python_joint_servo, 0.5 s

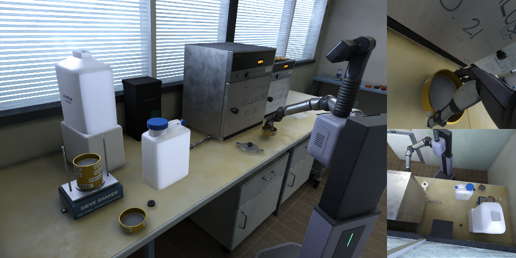R joints 98 23 46 60 -102 -34 66, 685 -163 68, 3 -1 -100, 98 -18 3, 81, tips 13 -19 99, 18 95 101, 3 95 103, -11 92 101. Torso joints 738. Base. Camera -645 900 769, 86 -31 -41, -32 -95 5
arm.servo_j([1.705, 0.396, 0.798, 1.044, -1.772, -0.589, 1.154])
arm.gripper.move(0.081)
arm.move_thumb(0.013, -0.019, 0.099)
arm.move_index(0.018, 0.095, 0.101)
arm.move_middle(0.003, 0.095, 0.103)
arm.move_ring(-0.011, 0.092, 0.101)
torso.move(0.738)
base.move(0.000, 0.000, 0.000)

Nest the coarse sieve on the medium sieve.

arm.servo_j([2.007, 0.525, 0.863, 1.364, -1.706, -0.774, 1.075])
arm.move_thumb(0.011, -0.004, 0.104)
arm.move_index(0.017, 0.085, 0.104)
arm.move_middle(0.003, 0.088, 0.104)
arm.move_ring(-0.010, 0.088, 0.102)
torso.move(0.740)
